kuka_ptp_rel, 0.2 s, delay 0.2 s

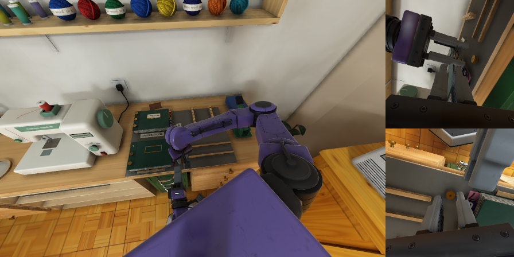R joints 67 49 92 126 -79 -105 109, 363 -126 810, 0 0 -100, -2 100 0, 26. L joints -2 23 101 113 111 -66 -157, 318 -82 827, 91 -41 0, -4 -9 -99, 13. Torso joints 718. Base. Head -31 54. Camera 113 -38 1425, 50 -31 -81, -52 -85 0

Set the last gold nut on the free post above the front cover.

R: PTP_REL {A1 -1.23, A2 -0.36, A3 0.30, A4 -0.56, A5 -1.10, A6 0.16, A7 -0.25}
